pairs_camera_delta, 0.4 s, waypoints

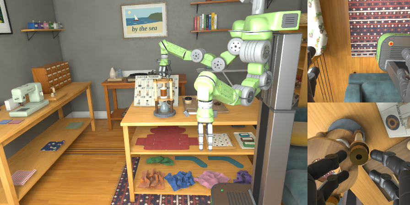R 97 -218 1884, 5 95 31, 59 -28 76, 34, tips 19 -25 146, 18 25 146, -18 25 147, -18 -25 147. L 221 161 989, 5 95 30, 14 -31 94, 126, tips 18 74 147, 18 -74 147, -18 -74 147, -18 74 147. Base. Camera 685, -5 -95 -31

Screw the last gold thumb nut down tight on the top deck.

R: position x=+1 y=+0 z=+0 rotation rx=-0.1 ry=-0.6 rz=+0.0 grip=-26 thumb thumb_x=+0 thumb_y=+15 thumb_z=-4 index index_x=+0 index_y=-19 index_z=-6 middle middle_x=+0 middle_y=-20 middle_z=-6 ring ring_x=+0 ring_y=+20 ring_z=-6 | L: position x=+0 y=+0 z=+0
